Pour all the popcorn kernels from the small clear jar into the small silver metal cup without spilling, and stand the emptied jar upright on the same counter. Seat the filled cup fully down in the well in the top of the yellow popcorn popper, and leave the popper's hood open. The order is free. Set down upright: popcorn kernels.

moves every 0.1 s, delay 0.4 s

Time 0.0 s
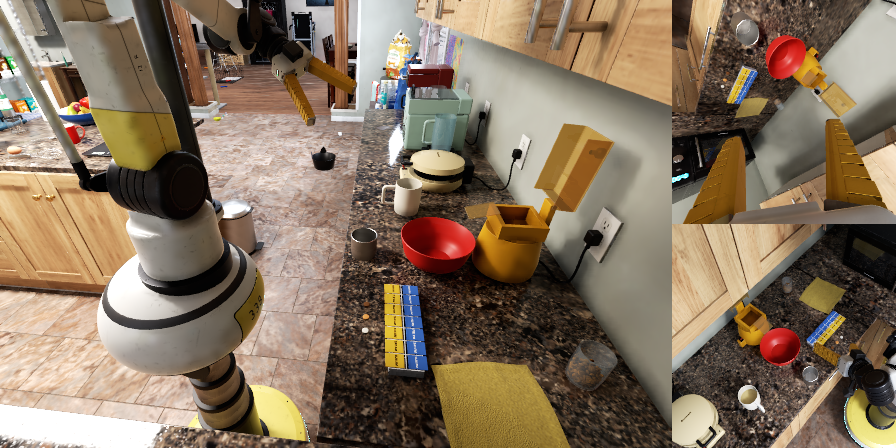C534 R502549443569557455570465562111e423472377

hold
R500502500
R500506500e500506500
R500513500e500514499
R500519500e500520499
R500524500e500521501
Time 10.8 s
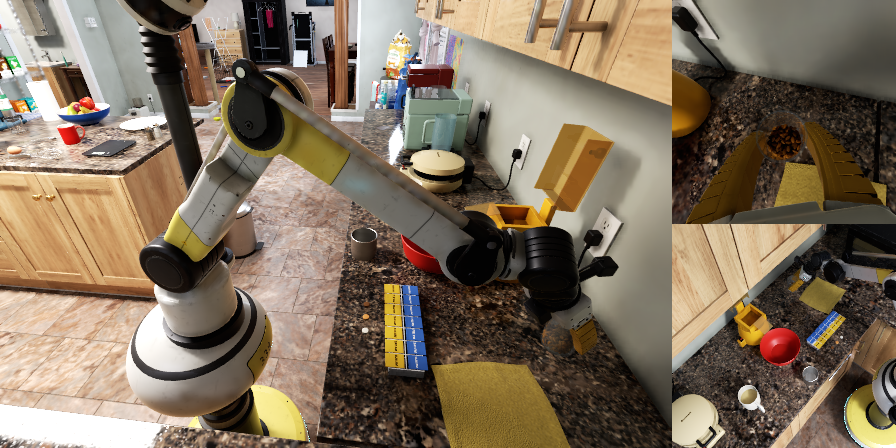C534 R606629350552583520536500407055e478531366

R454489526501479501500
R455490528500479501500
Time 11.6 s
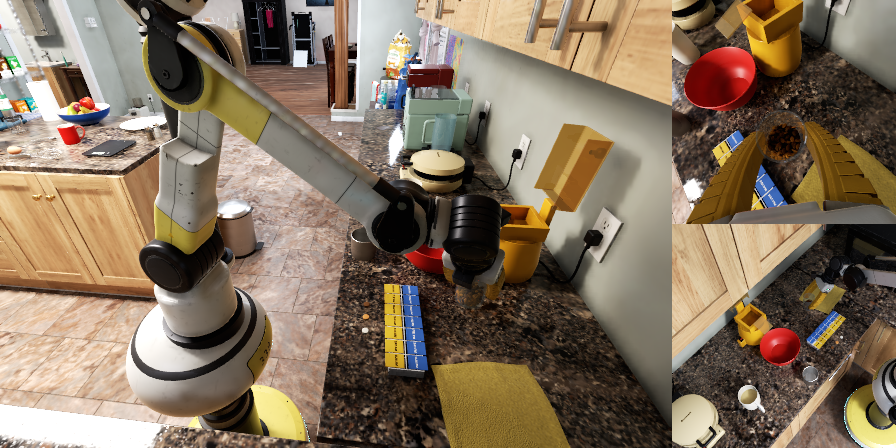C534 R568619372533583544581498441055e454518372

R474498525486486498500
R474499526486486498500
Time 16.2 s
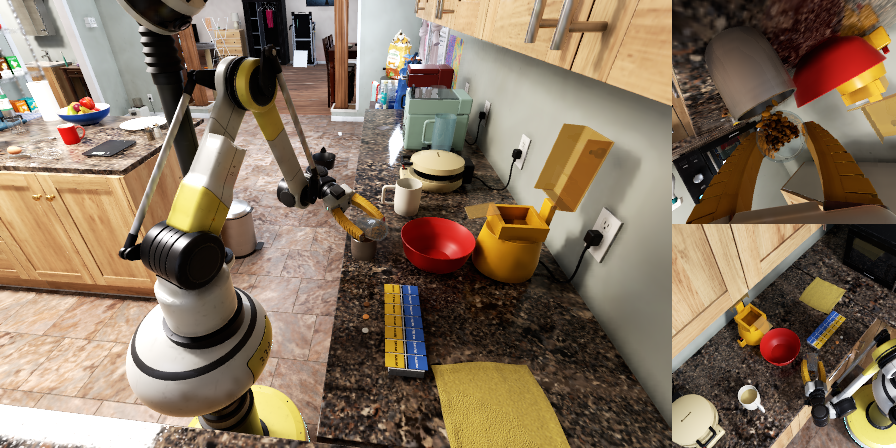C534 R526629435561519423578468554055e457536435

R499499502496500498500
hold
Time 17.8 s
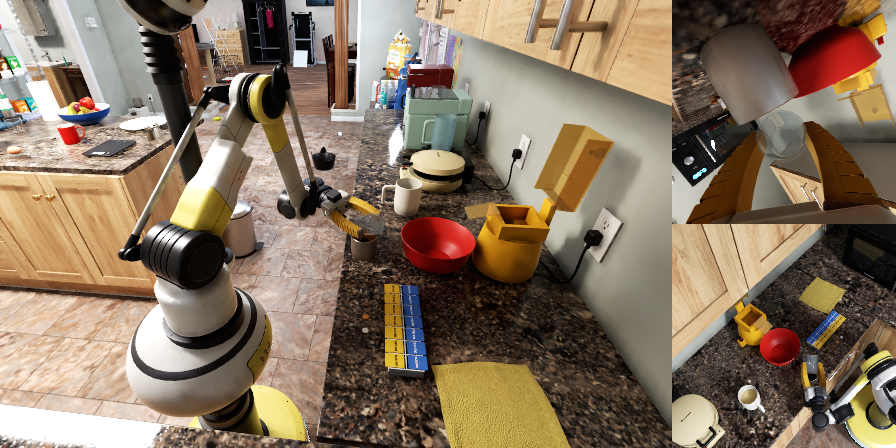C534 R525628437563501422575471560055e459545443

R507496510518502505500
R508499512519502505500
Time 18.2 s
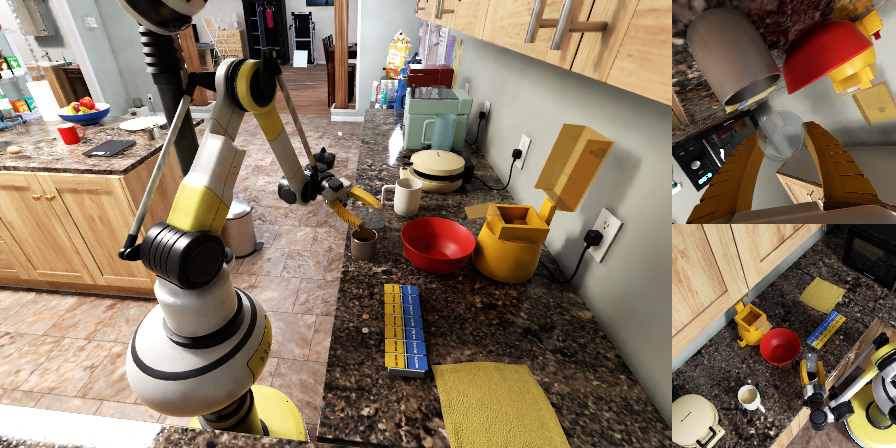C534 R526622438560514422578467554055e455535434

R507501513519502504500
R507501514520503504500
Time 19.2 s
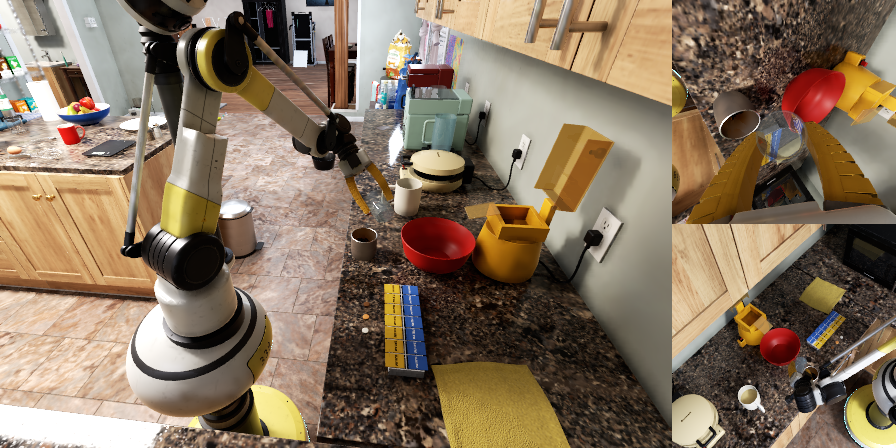C534 R534621452547569445587454516055e448521414

R504506514520505502500
R503507514520505502500
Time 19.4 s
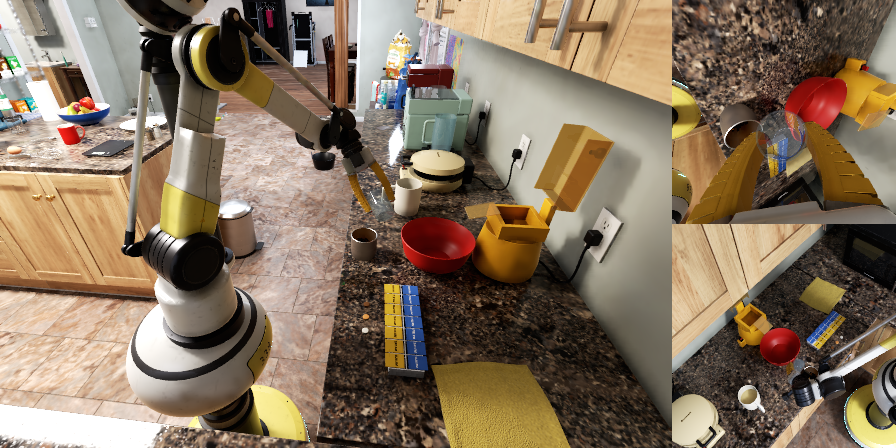C534 R535622454543577454589454506055e448520411

R503508513520505502500
R502509513519505502500
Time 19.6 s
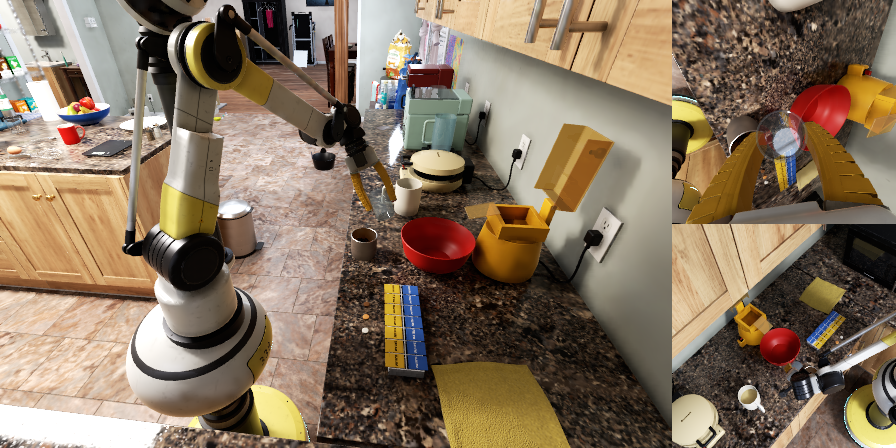C534 R536623457540584463590456498055e447519408

R501509512519505502500
R500510511519506502500
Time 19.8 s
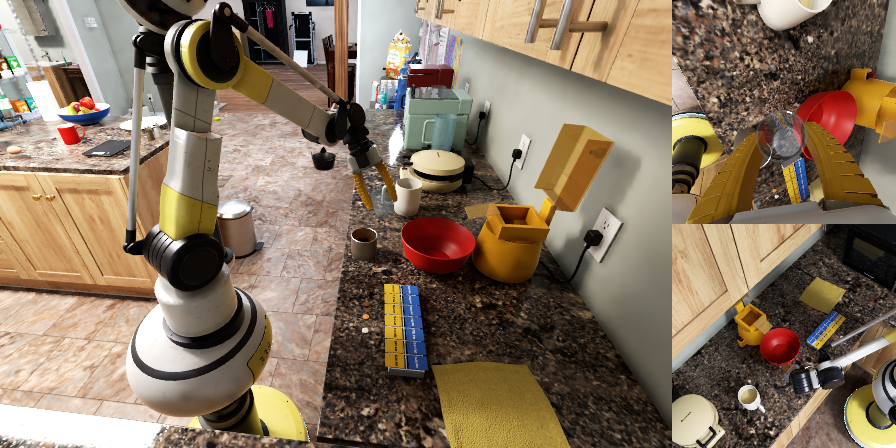C534 R537624460538589474590458488055e447518406

R500511510519506502500
R499511510520506502500
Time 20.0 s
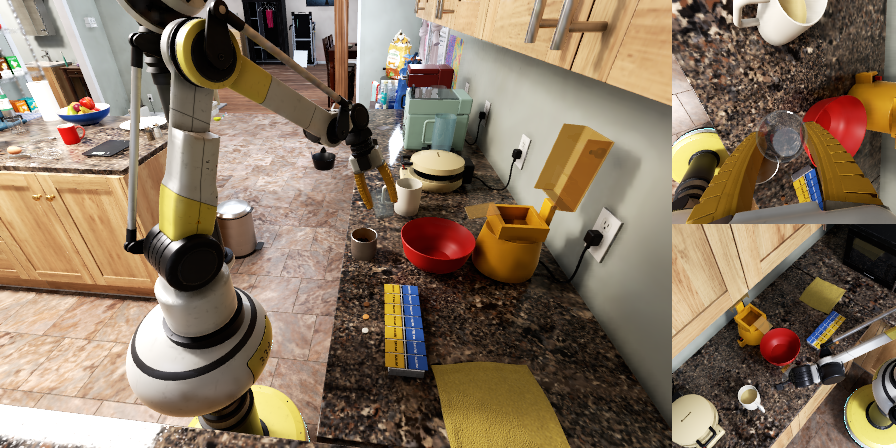C534 R537626463536592485590462478055e446518404

R498511509519506502500
R497512508519506502500
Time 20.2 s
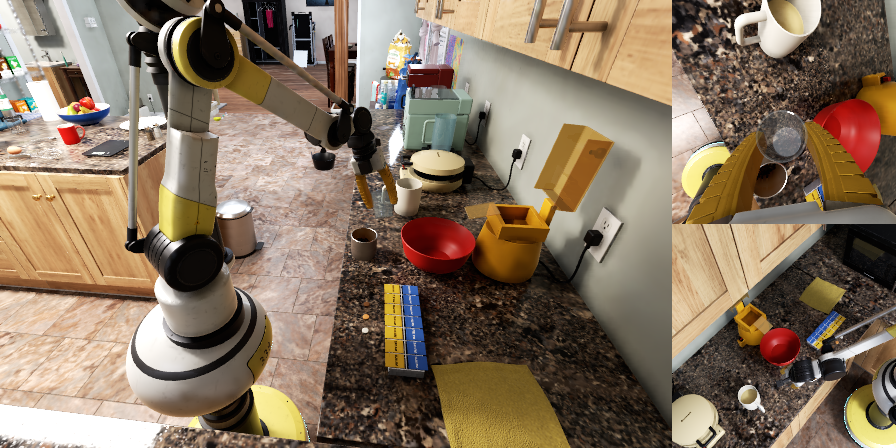C534 R538628466534594496589466470055e446517402

R498514506519506503500
R499516505519506503500
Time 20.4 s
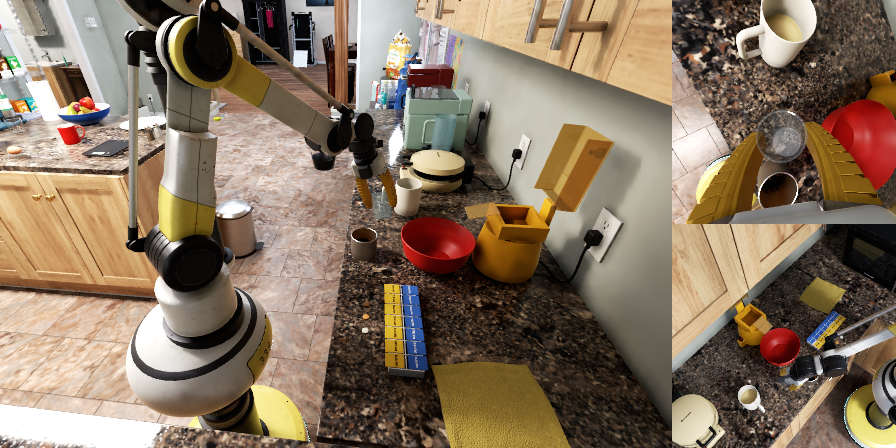C534 R538630468533594507588472462055e446517401

R499519503517506502500
R499522501512504501500
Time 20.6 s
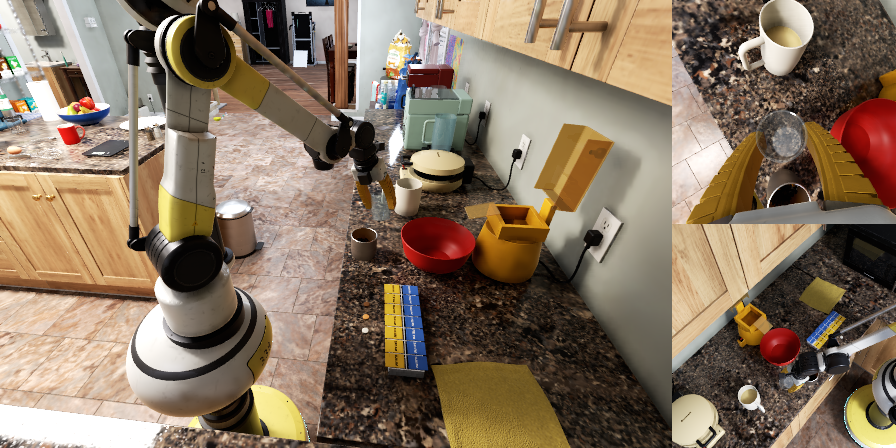C534 R537632470533593519586479454055e446517400

R499524501507502501500
R500520500503501501500
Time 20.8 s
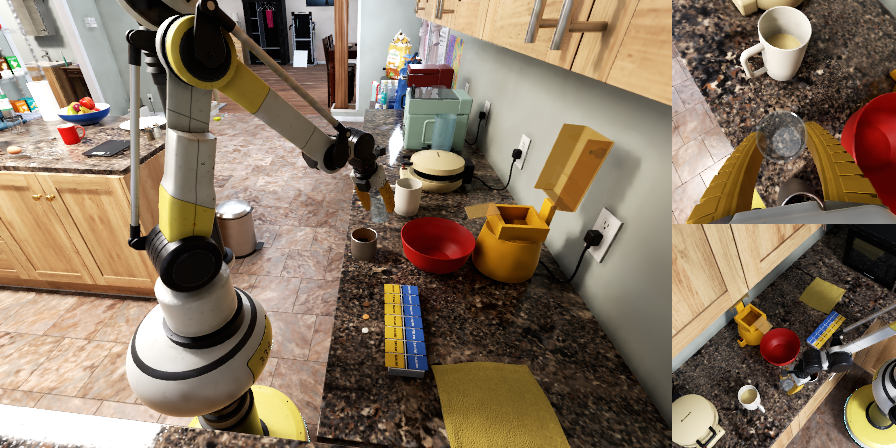C534 R537635472533590530584487448055e447517399

R500513500
R499506500
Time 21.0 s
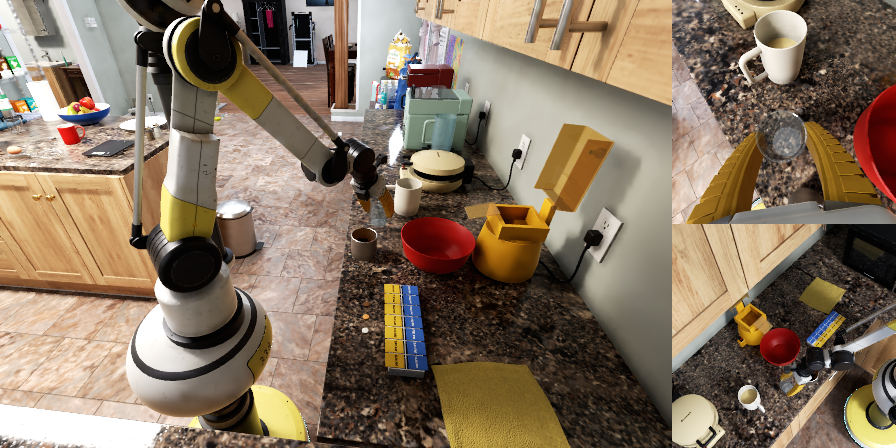C534 R537639472533586540582495443055e449518399

R500502500499500500537
hold
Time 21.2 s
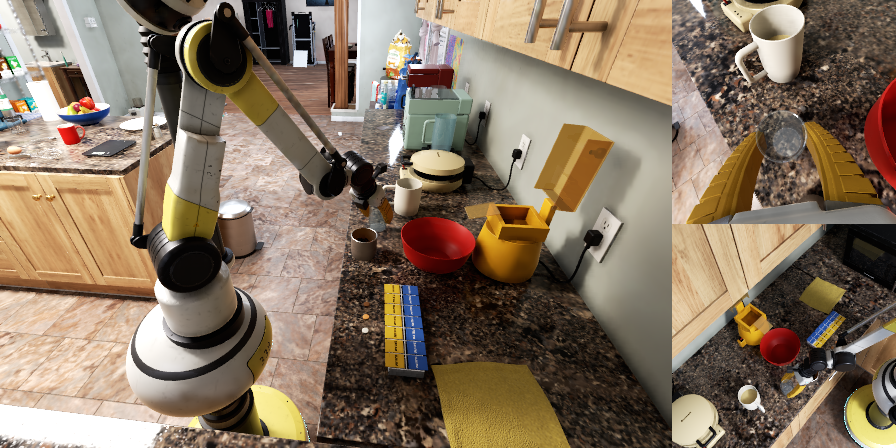C534 R537644473534583545581499441055e454519402

hold
hold
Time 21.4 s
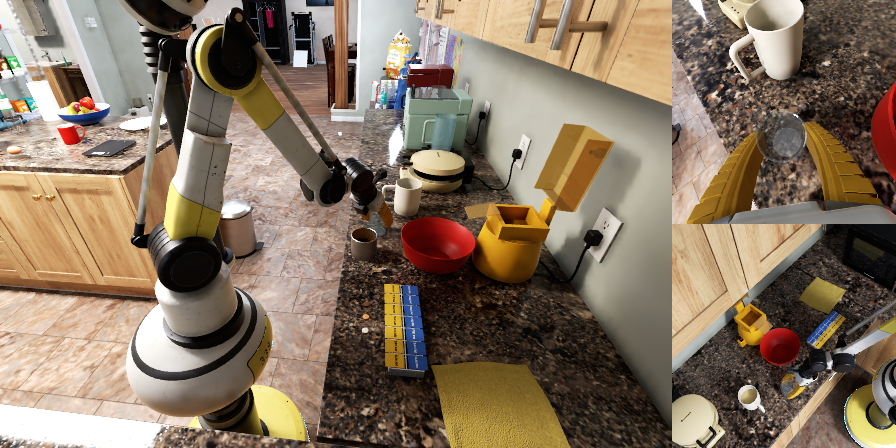C534 R537647473533583545581500441055e456520403

R500501500
hold
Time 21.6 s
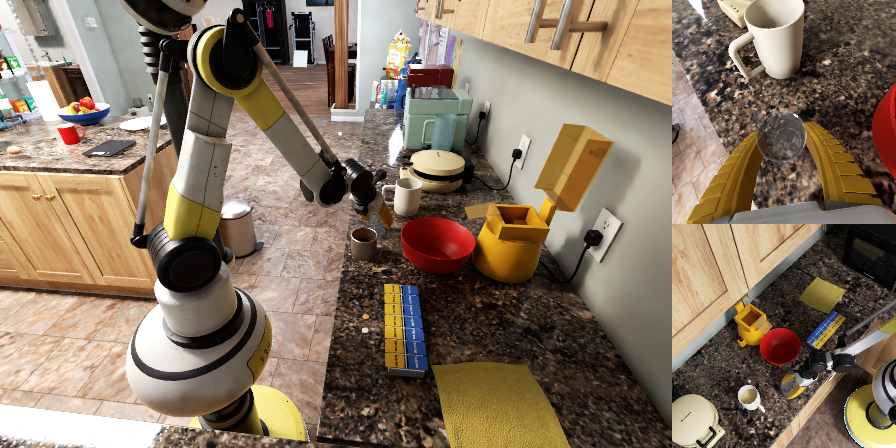C534 R537647473534583545581499441055e456521403

hold
hold
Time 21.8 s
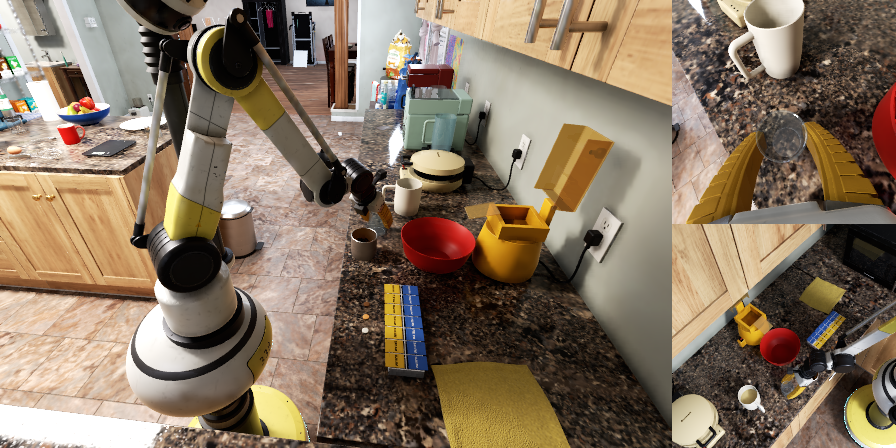C534 R537647472534583545581499441057e456521403

R499491498501500501500
R497481495
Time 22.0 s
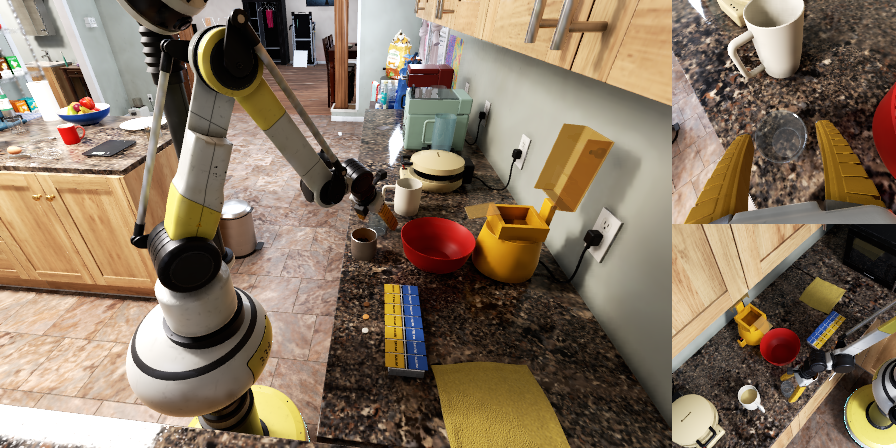C534 R537648473534583544581499441092e456521403

R493468490
R489461486501503500514
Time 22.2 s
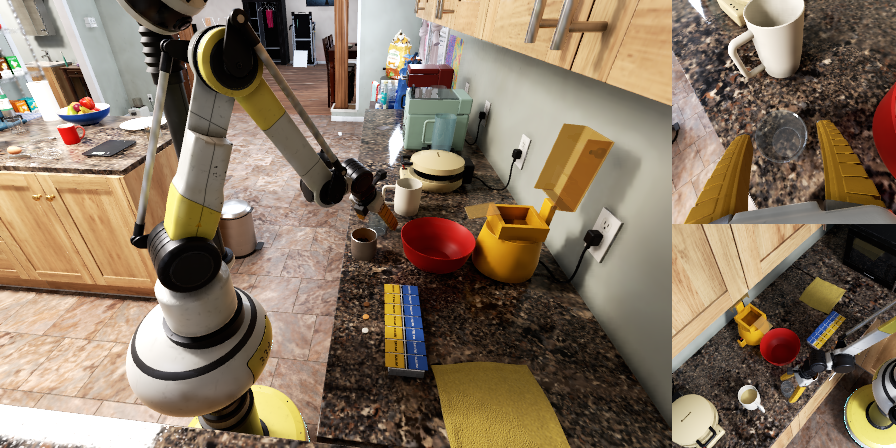C534 R537648473533583544581499441092e456521403

R482464478501508499500
R475472469501513499500
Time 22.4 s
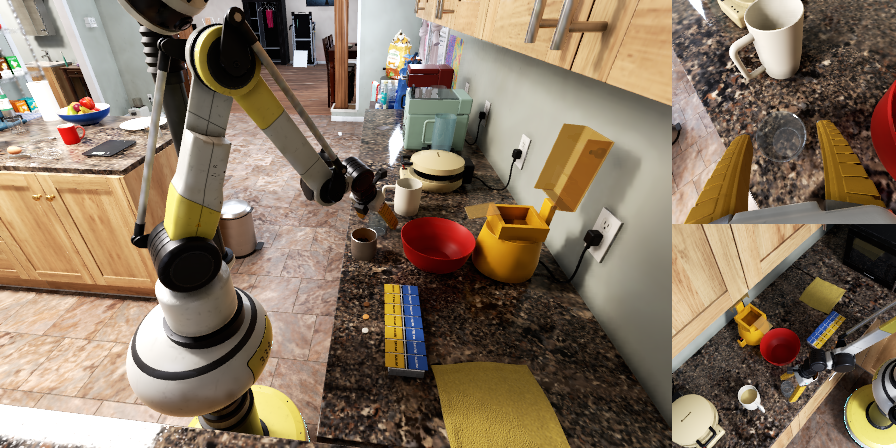C534 R536645472533583545581500441092e455520403

R470483462501516498500
R467493457501517498500
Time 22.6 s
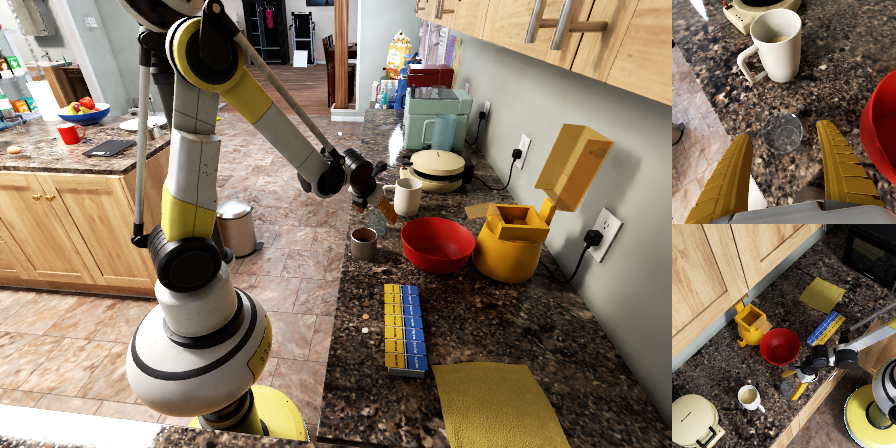C534 R535638470533583545580501441092e450517398

R470500456501516498500
R475503457501515499500
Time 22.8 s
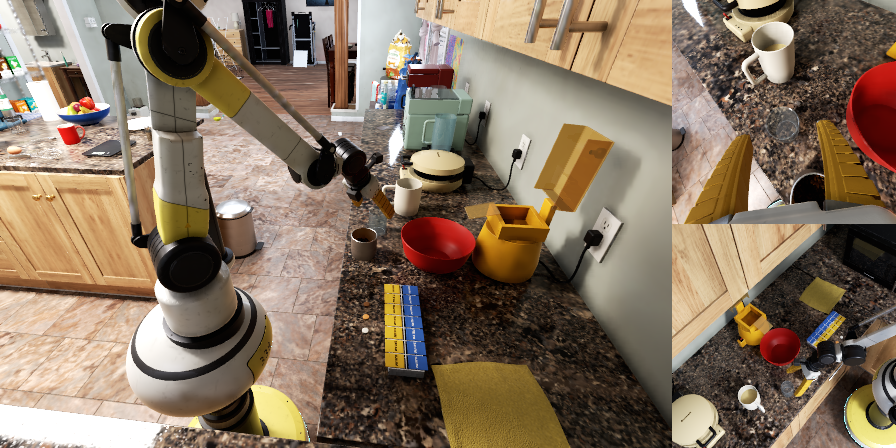C534 R531631465536583543576500435094e440514392

R485505465501510500500
R493505474500505500500
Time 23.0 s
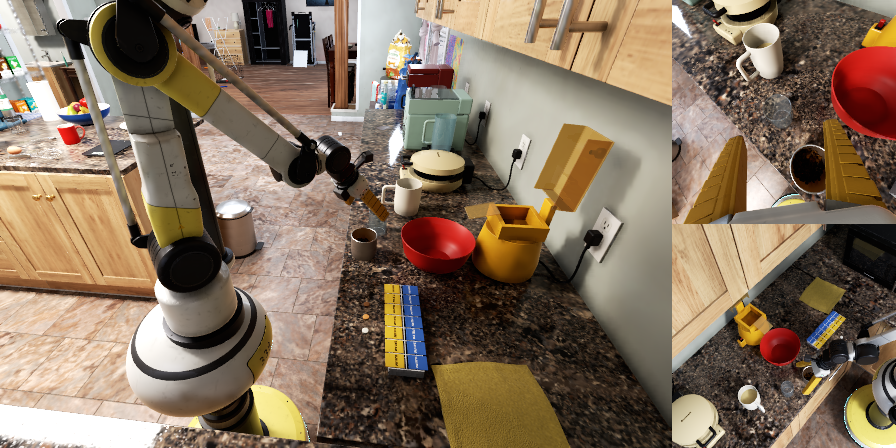C534 R524628456542582539568500427106e429512385

R498504487499502500500
hold
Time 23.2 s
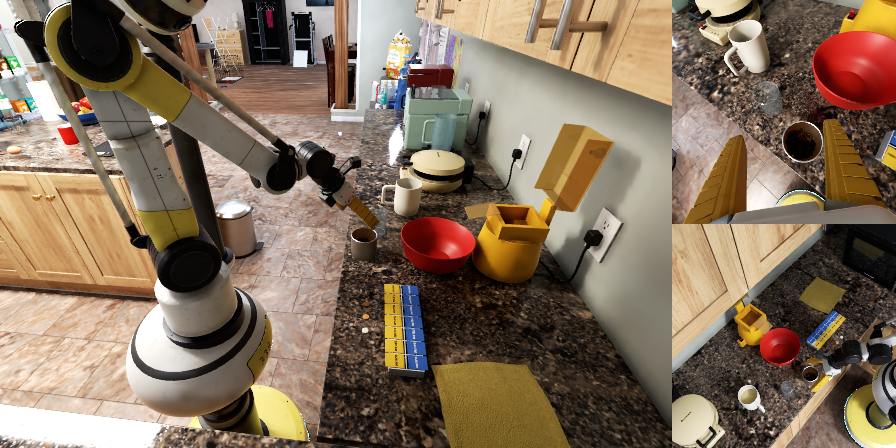C534 R518628447547581535559500420106e419512378

hold
hold
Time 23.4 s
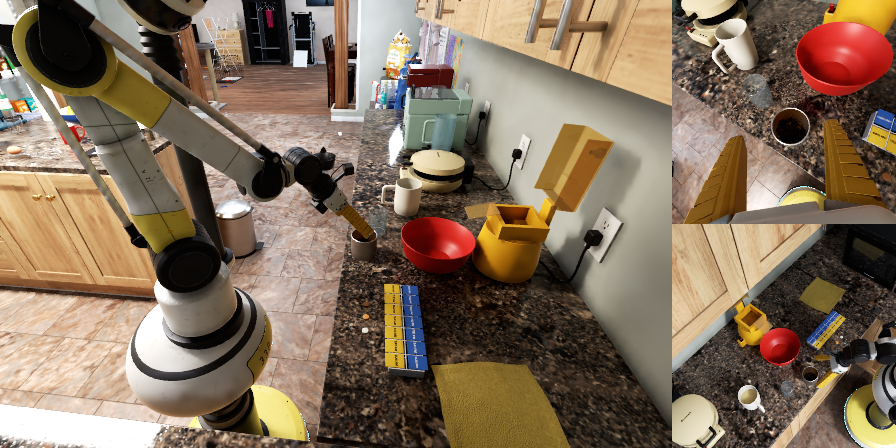C534 R515629441549581533554501416106e413513374

R504505501
R507511504
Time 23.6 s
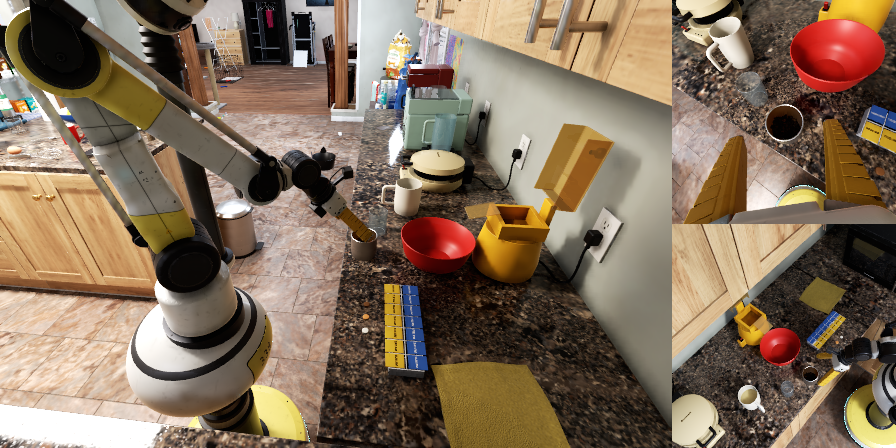C534 R514630438549581532553501415106e411514373

R512518507
R515523509
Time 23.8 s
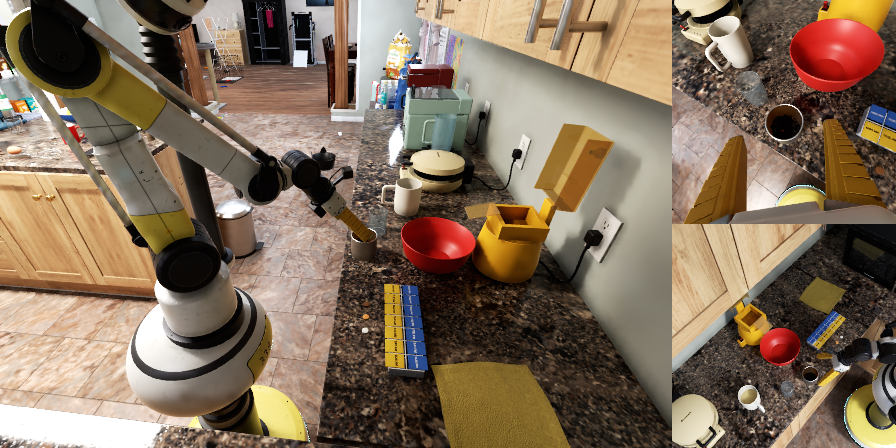C534 R514630439549581532553500415106e411514373

R515523509
R512519508499500500500
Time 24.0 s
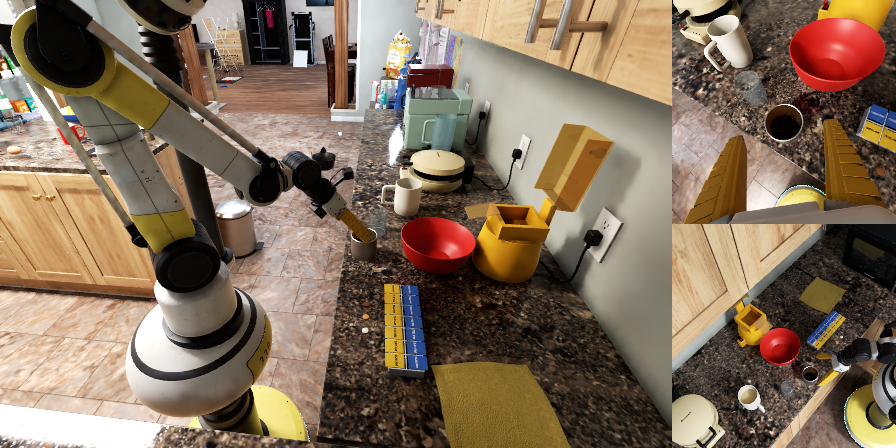C534 R515631439549581532553500415106e413513374

R508514505
R506511504
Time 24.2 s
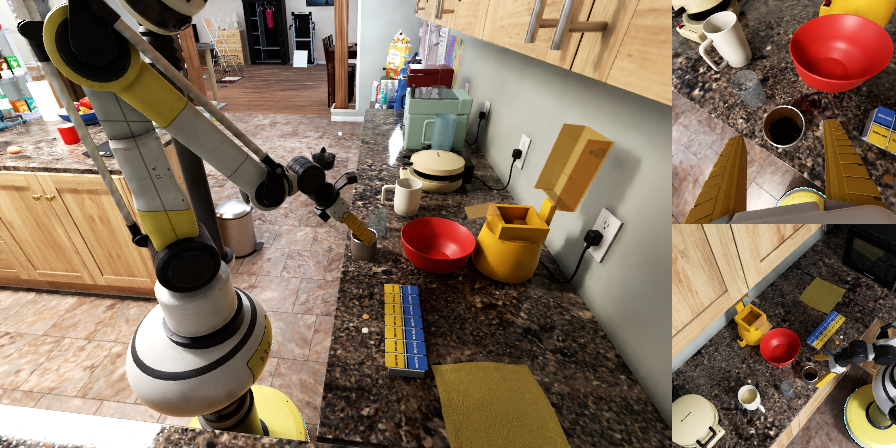C534 R518635440550581532553500415106e419512378

R504506502
R501502501
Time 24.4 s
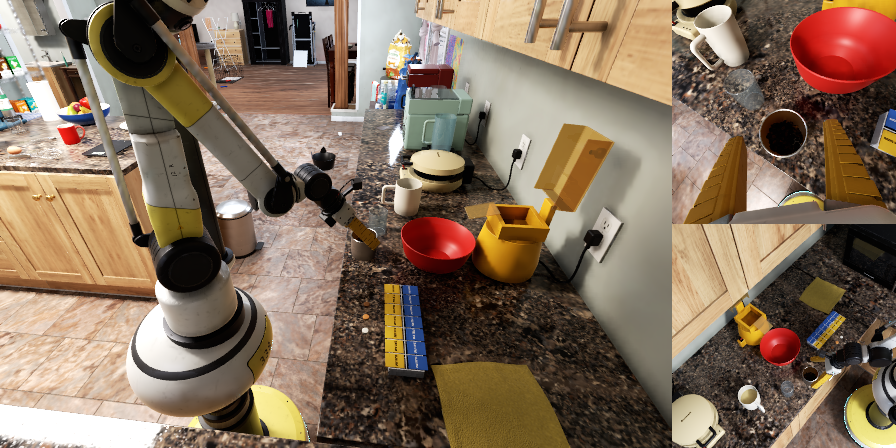C534 R521640442550581532553500415106e429512384

hold
R500500500500500500460
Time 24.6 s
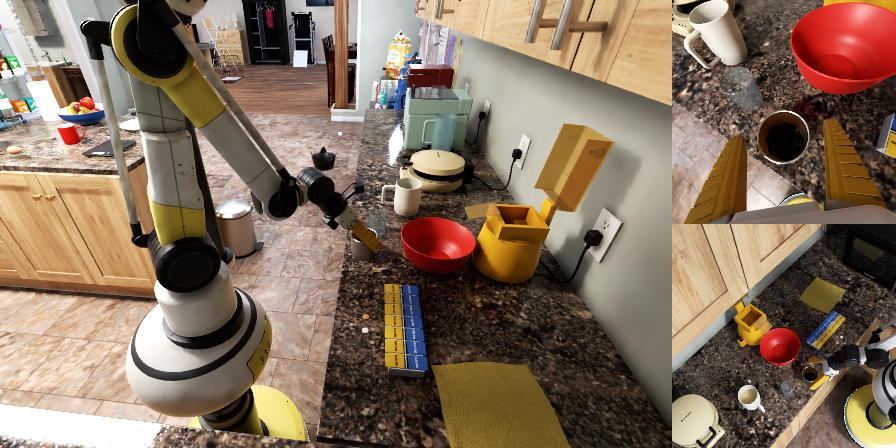C534 R523643443550581531553500415106e435513388

R501500500500500500460
R500500500500500500460
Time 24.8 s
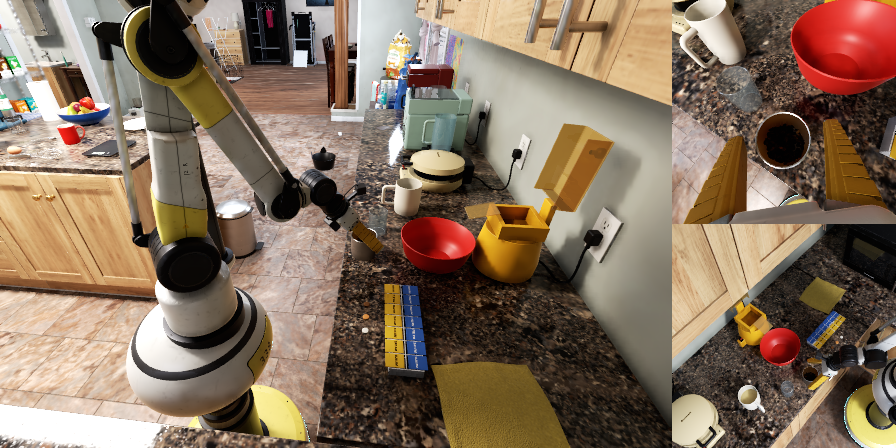C534 R523644444550581531553500415106e437514390

R500500500
R500500500500500500460
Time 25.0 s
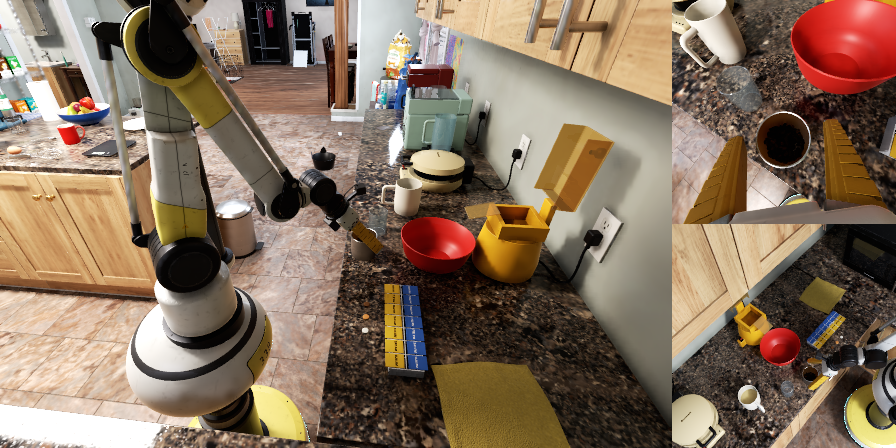C534 R523644444550581531553500415106e437514390

R500500500500500500460
R500500500500500500490
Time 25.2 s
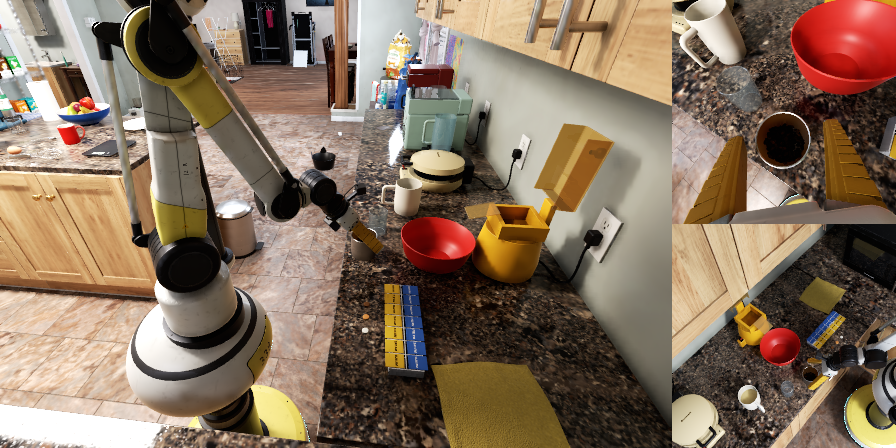C534 R523644444550581531553500415104e437514390

R500499500500500500490
R500499500500500500490
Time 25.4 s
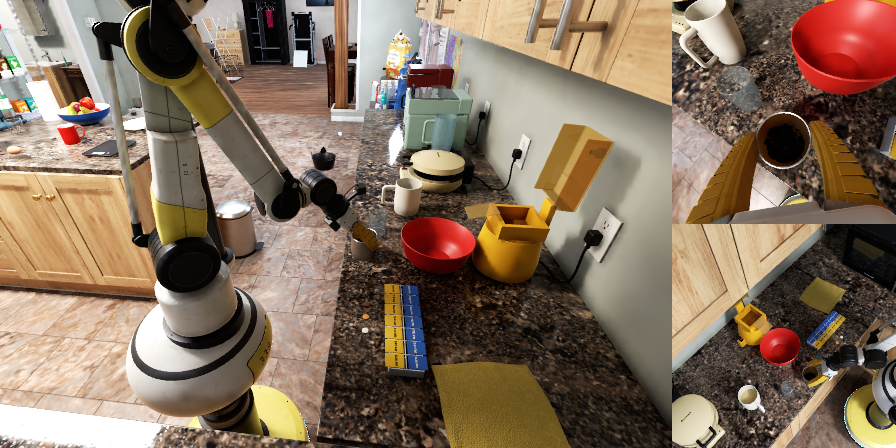C534 R523644444550581531553500415072e438514390

hold
hold
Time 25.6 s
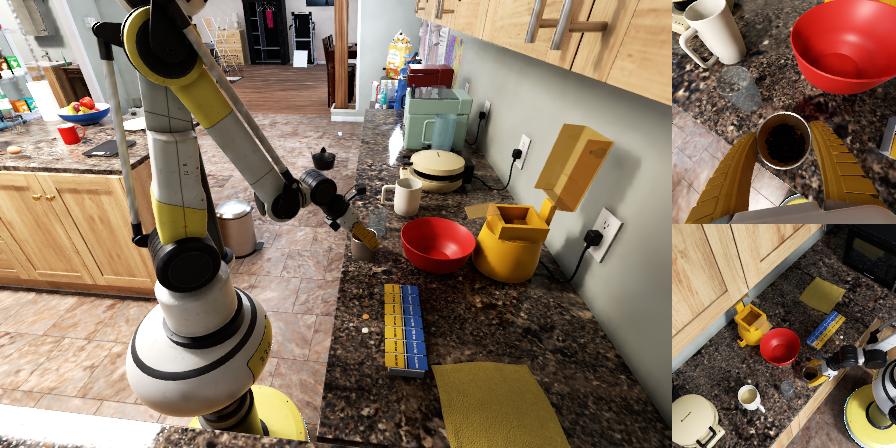C534 R523644444550581531553500415072e438514390

hold
hold
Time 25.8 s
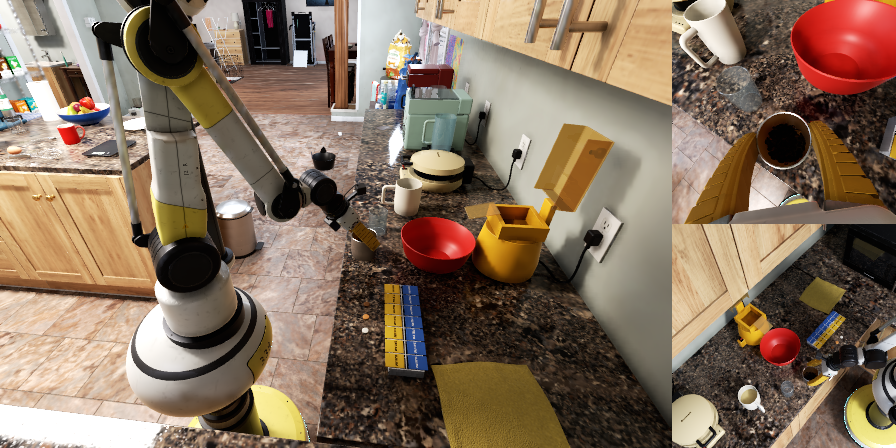C534 R523644444550581531553500415072e437514390

R500491500
R500480500500501500500
R500467499501502500500
R503457500501503499500
R508451499501506499500
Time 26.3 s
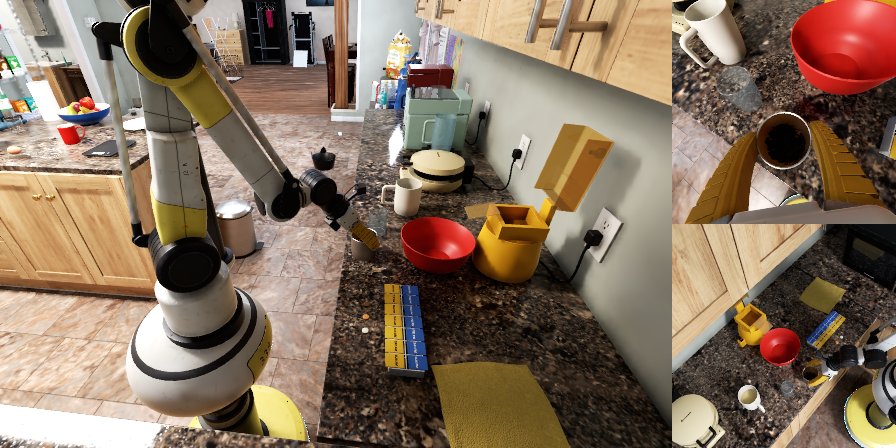C534 R523644444550581531553500415072e437514390

R514449499500509499500
R523450500501511498500
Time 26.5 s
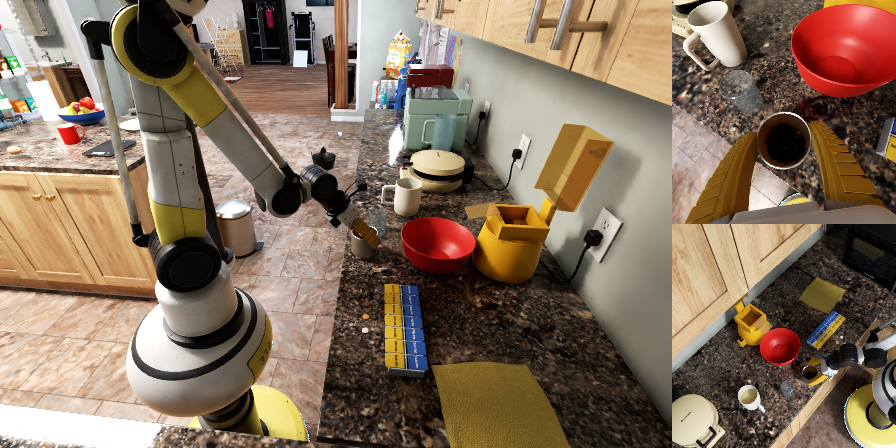C534 R524640444549582530553500415072e433513387

R532455500501511498500
R540462499500511499500
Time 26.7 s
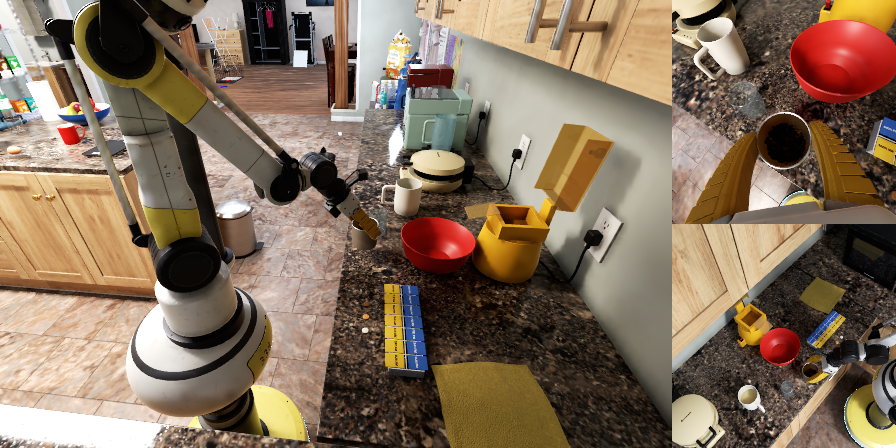C534 R524631444550582530551500414072e423512381

R546468499500511499500
R550472499500512499500
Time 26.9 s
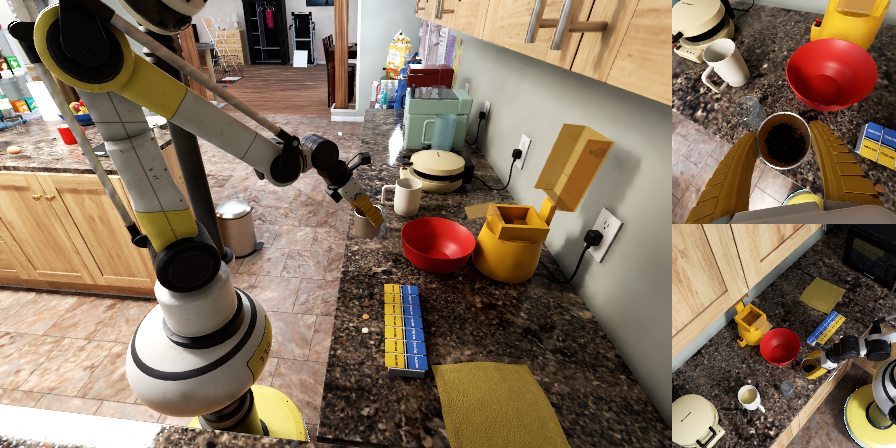C534 R526620443551582527546500411072e416513376

R550475498500512499500
R550478497500511498500
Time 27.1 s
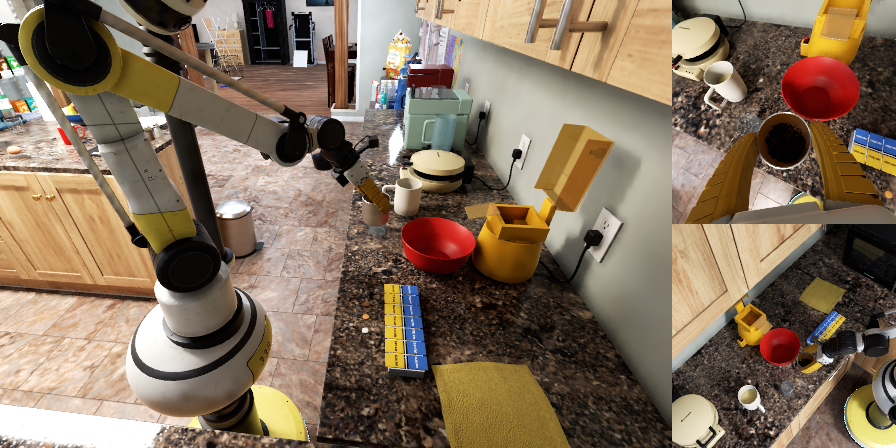C534 R532611443554581523539500408072e414513375

R551479496500511498500
R552481495500511499500
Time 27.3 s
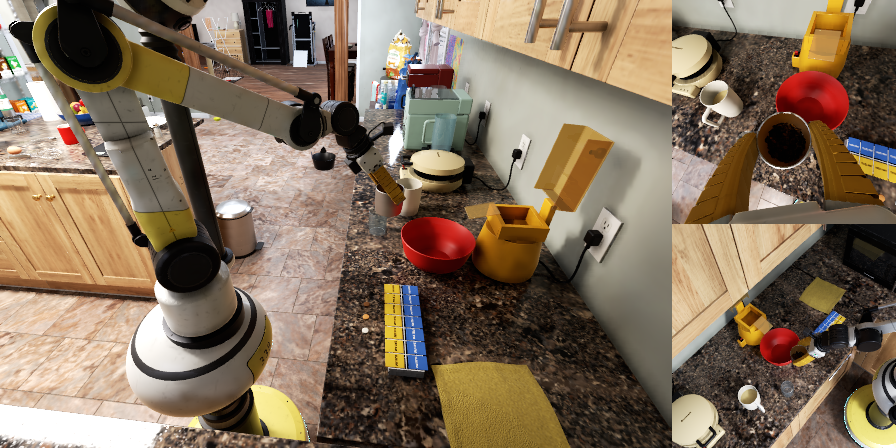C534 R542604443555582519532500405072e418513378

R554484494500511499500
R555487492500511499500
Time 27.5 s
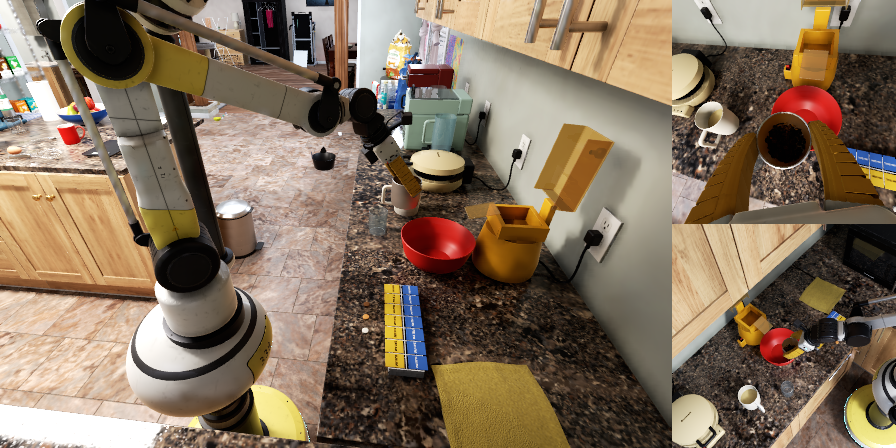C534 R552599442556582514523500403072e425512382

R554489491500511499500
R554492489500511499500
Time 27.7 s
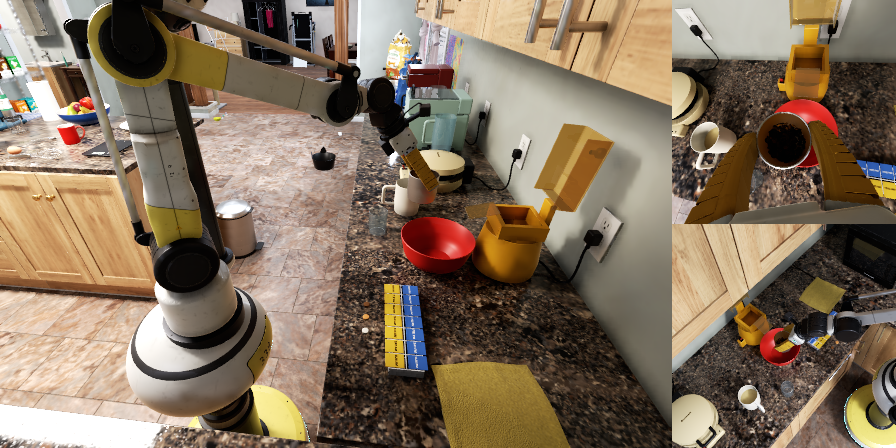C534 R563594441557581509516500401072e431513385

R554496488500511498500
R554502485500509498500
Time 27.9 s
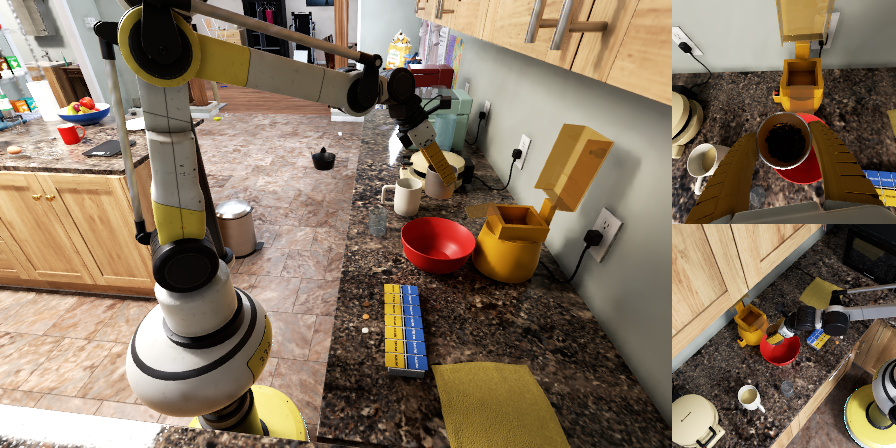C534 R574591440558582505508500400072e439514389

R552506484500506499500
R547509483
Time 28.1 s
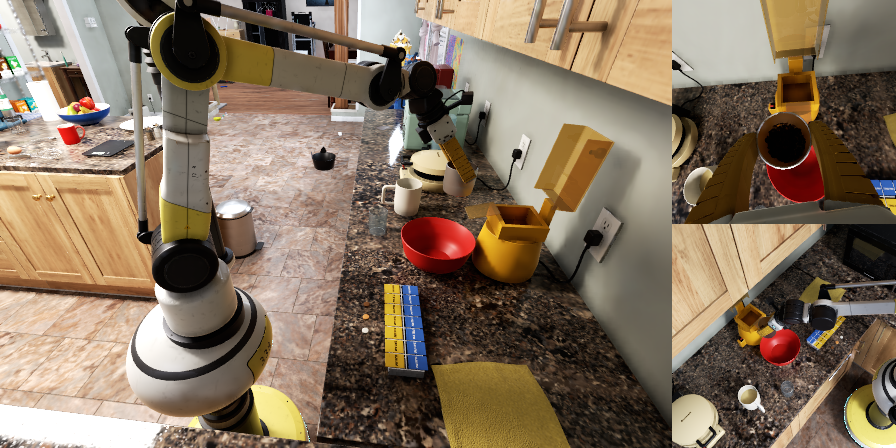C534 R585588438558582500500500400072e448516392

R538510486
R527509489
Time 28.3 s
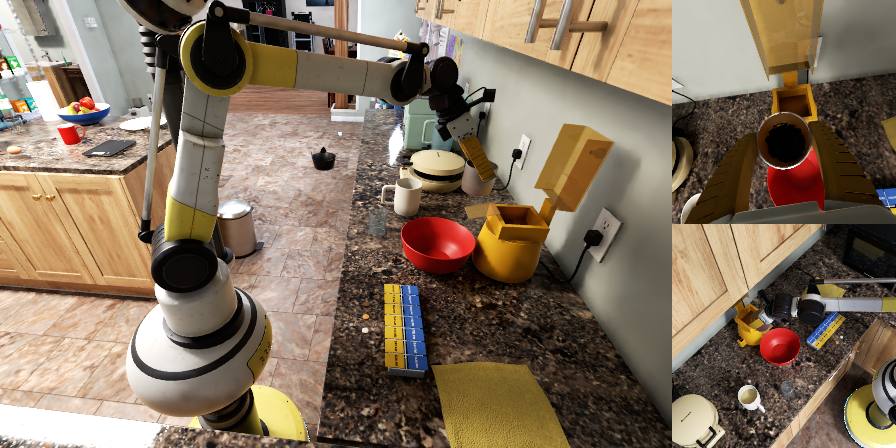C534 R596587435558582496492500400072e457519395

R518508492
R510505495
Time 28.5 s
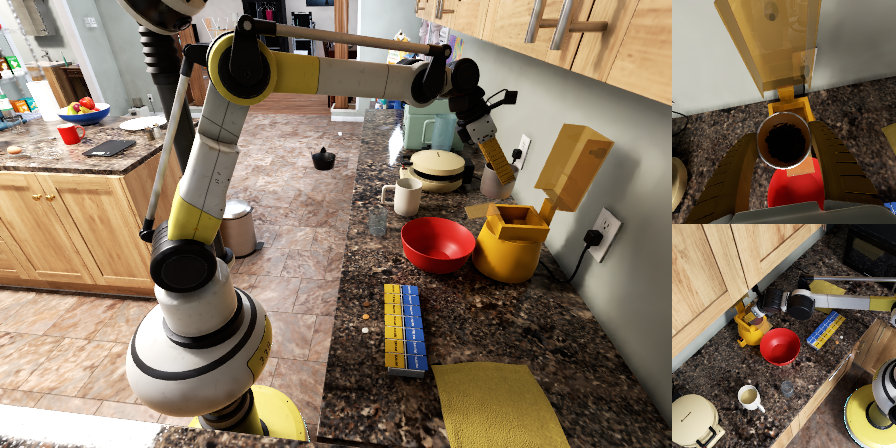C534 R607588432558581493487500401072e466524397

hold
R500499500
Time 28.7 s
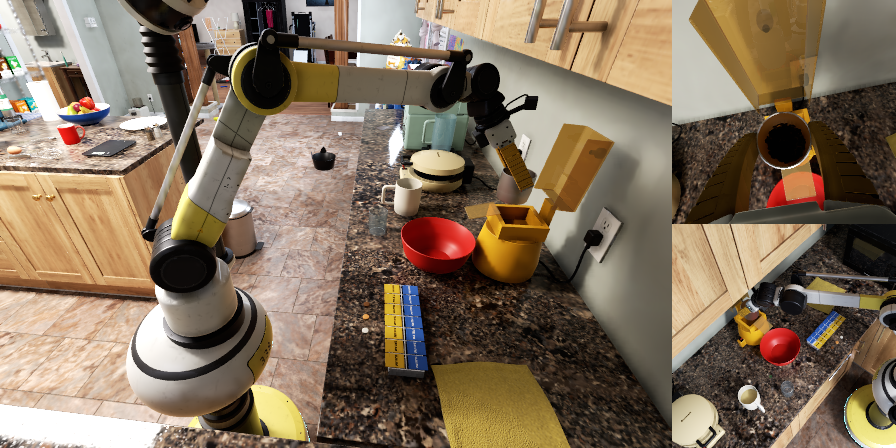C534 R615590429557582493487500401072e473527398

hold
R500501500
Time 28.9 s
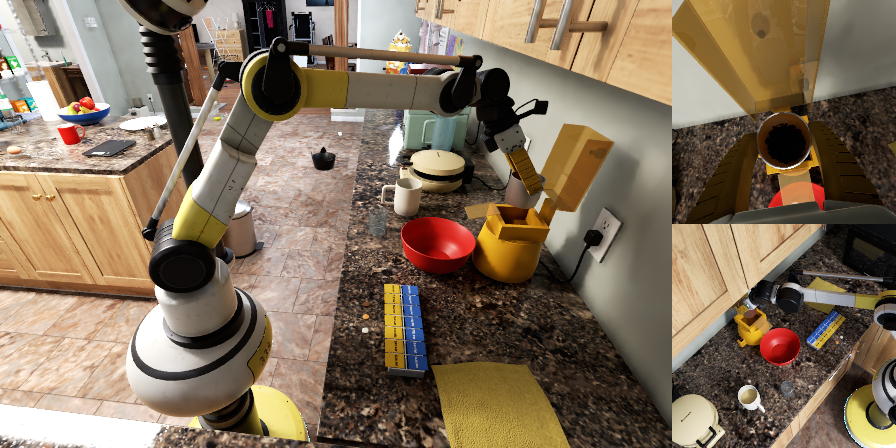C534 R619592427558581493487500401072e476530398

R500508501
R499515502499500499500
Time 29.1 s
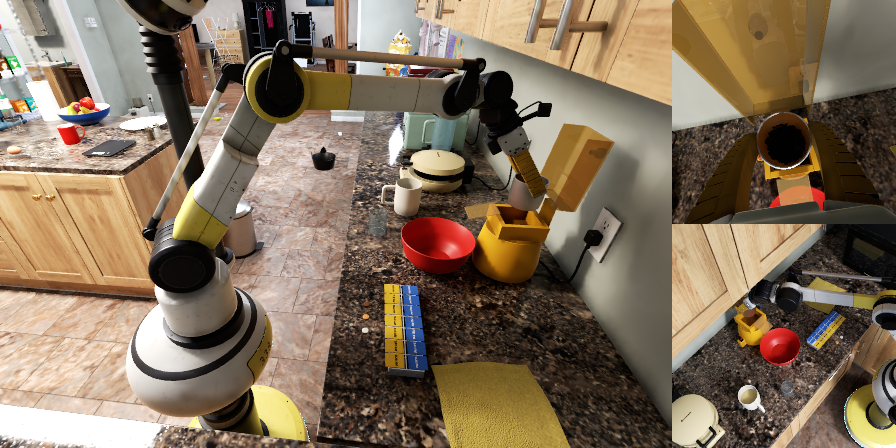C534 R620593426558581493487500401072e477530398

R499520502
R499522501
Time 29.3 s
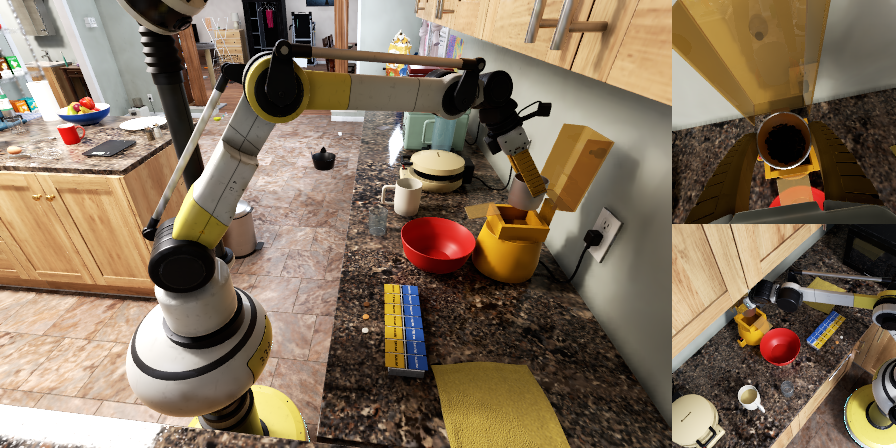C534 R620592426558581493487500401072e477530398

R500523500
R500522500
